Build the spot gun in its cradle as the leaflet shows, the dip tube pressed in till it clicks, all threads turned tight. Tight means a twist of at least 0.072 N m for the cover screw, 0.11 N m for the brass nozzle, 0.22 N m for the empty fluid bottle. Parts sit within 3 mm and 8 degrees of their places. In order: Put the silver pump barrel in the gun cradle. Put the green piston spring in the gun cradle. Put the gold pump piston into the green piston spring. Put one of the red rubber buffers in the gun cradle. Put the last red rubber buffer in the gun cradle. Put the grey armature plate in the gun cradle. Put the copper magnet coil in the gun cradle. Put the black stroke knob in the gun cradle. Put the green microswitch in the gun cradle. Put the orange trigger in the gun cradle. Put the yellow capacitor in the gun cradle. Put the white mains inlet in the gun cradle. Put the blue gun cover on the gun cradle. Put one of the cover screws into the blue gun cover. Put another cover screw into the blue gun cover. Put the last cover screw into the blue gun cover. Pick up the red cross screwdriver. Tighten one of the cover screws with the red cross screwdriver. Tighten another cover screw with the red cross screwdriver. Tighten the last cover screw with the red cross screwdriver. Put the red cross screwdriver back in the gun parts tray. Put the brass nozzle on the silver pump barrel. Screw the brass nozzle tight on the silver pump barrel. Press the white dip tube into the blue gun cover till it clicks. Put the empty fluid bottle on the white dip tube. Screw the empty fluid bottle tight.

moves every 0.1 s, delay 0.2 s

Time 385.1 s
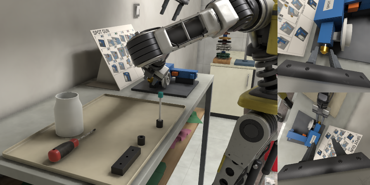C518 R530515574460590484414457473054e611491617 L511583554489573568581546464034e501530447

L502501499488500472500e497503513
L502500500488500471500e501516515
L504501499485500466500
L504500499482500458500
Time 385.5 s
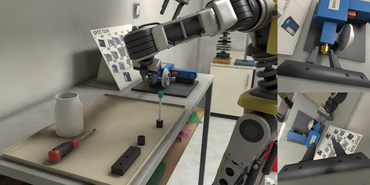C518 R530515574460590484414457473054e611491616 L511583553519582554591505460034e499527451

L504497500482500455500
L504497500483500458500
L502497499484500462500
L501498499486500467500
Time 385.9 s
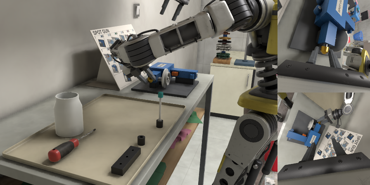C518 R530515574460590485414457473054e611491617 L513582553567567533574442467034e499534465

L500499499488500473466
L500500499493500484500
hold
hold
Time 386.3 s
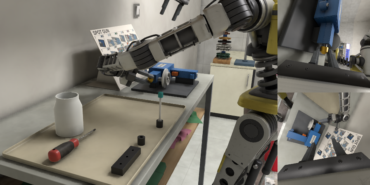C518 R530515574460590485414457473054e611491617 L513582553591535522539410482025e503540483

L500500499500500502500
L499501500503500510500
L499502500508500520500
L498502500512499529500
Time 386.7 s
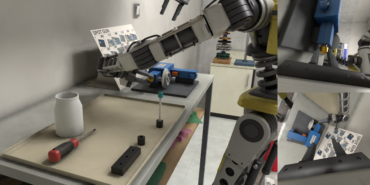C518 R530515574460590484414457473054e611491617 L513582553591536523540410481025e504541485

L498503500515499535500
L497503500517500540500e494482455
L496503500518500544500
L495503501518500544500
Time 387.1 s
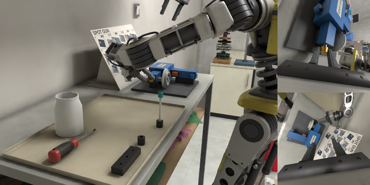C518 R530515574460590484414457473054e611491617 L513582553565568534576444467025e500537469

L496502501516500538500e502487471
L496502500514500532500e503492479
L497501500513500529500
L497501501512500527500
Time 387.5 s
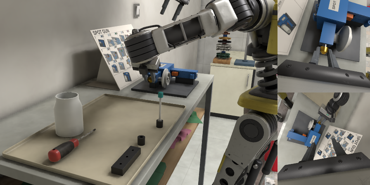C518 R531515574460590484414457473054e611491617 L512582553517582555591508460025e500529453

L497500501510501524500
L498500501506501515500
L498500500502500506500
hold
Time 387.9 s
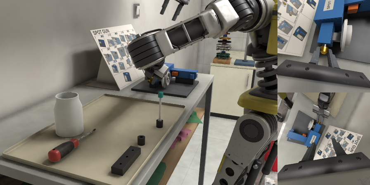C518 R530515574460590484414457473054e611491617 L512582554488572569581548465025e502532447

hold
L498500500500500500510
L499500500500500500509
hold
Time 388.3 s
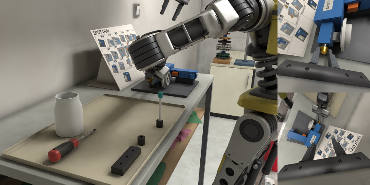C518 R530515574460590484414457473054e611491617 L512582554486571569579550465025e503532446

hold
L500501500499500499500
L500501500496500490500
L501501500492500480500
L501501499489500475500
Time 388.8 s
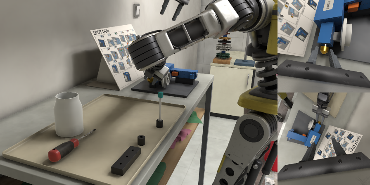C518 R530515574460590484414457473054e611491616 L511582554487571569580549465034e503532446

L501501499487500472500e496501514
L502500499487500470500
L504501499486500466500
L504500500483500459500
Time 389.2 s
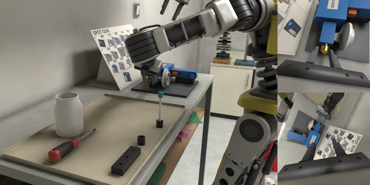C518 R530515574460590484414457473054e611491617 L511583553513582556591513460034e500530451

L504498500481500455500
L504496500482500458500
L503497499484500461500
L501498499486499466500
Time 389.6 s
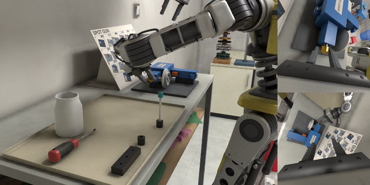C518 R530515574460590485414457473054e611491617 L512583553560571536579451465034e499534465

L500499499488500473466
L500500499492500484500
L500500499497500494500
hold
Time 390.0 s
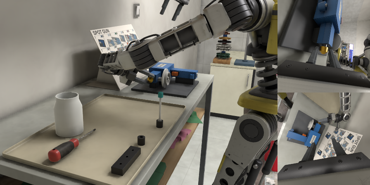C518 R530515574460590485414457473054e611491617 L513581553589538523543412480032e503540483

L500501500500500501500
L499501500503500509500
L499502500508499520500
L499503500512499529500
